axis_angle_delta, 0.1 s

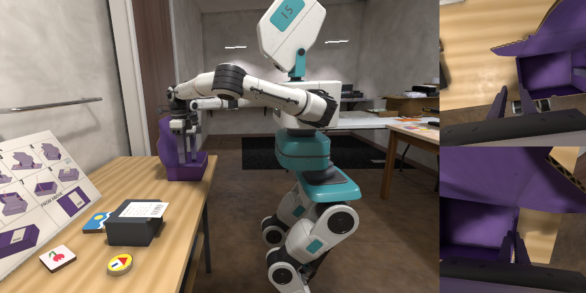R 535 -111 843, 0 -3 -100, 0 -100 3, 8. L 529 126 910, 0 0 -100, 0 -100 0, 31. Base. Camera 295 1005 1206, 9 -96 -27, -100 -8 -4

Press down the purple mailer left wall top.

right position: 0.0 -0.2 -0.4; rotation: -1.00 0.01 0.00 7.2; gripper: 0.0
left position: 0.0 0.0 0.0
base: 0.0 0.0 0.0
